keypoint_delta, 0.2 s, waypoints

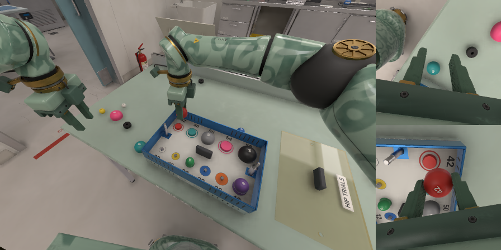R -22 338 351, 1 100 0, 22 0 98, 40. L -307 294 265, 0 100 1, 7 -1 100, 36. Base. Camera 456, 0 76 65, 100 0 0

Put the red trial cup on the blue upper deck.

R483507499500499511496499492 L501500500 B500500500
